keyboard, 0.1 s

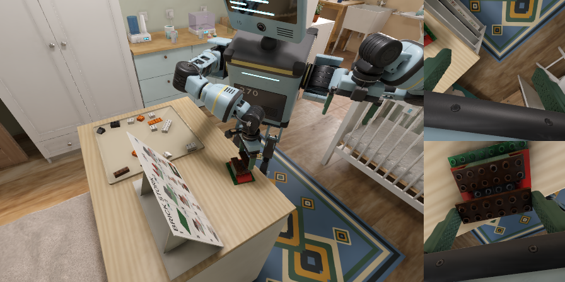R 155 654 618, 0 100 0, -25 0 97, 95. L 441 397 573, 0 100 0, 89 0 -45, 110. Base. Camera 1583, 1 67 74, 100 -2 0

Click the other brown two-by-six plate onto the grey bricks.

R> f4 w1 i1 x10
